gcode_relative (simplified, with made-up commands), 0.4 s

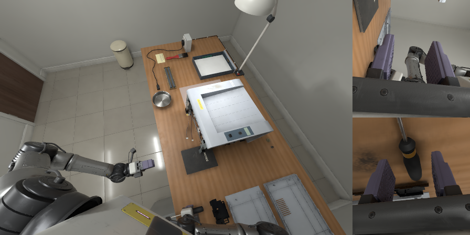R 51 -137 45, 16 -21 -97, 80 60 1, 52. L 188 161 139, 63 -78 0, -1 0 100, 44. Base. Head 24 66. Camera 214 24 827, 37 17 -91, 41 -91 0

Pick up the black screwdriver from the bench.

T1 G91 G1 X0.4 Y-0.6 Z-23.1 A-0.1 B-0.1 C0.0 S51.9
